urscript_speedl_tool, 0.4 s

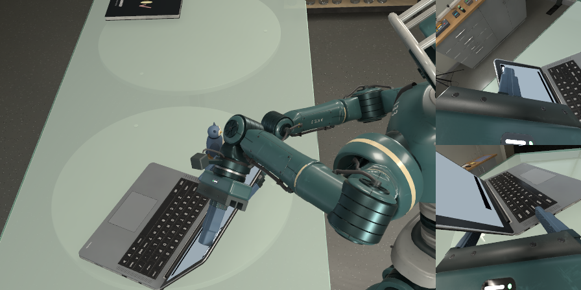R -66 1059 939, -68 37 -63, -68 2 74, 110. L -82 901 681, -38 63 -68, -53 45 72, 0. Camera 2157, -5 70 72, 100 7 0

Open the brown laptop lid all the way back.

speedl(in_tool([0.007, -0.001, -0.015, 0.00, 0.00, 0.00]), a=5) # right
rq_move(0) # right
speedl(in_tool([0.020, 0.008, -0.010, 0.00, -0.01, 0.01]), a=5) # left
rq_move(253) # left
